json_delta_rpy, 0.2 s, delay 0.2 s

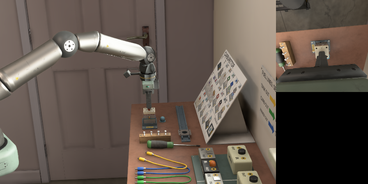R 735 -49 90, 0 1 -100, 57 82 1, 0. Base. Camera -308 -1557 845, 51 78 -35, 82 -56 -5

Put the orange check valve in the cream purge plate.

{"arm": {"position": {"x": 0.0, "y": 0.0, "z": -11.0}}}
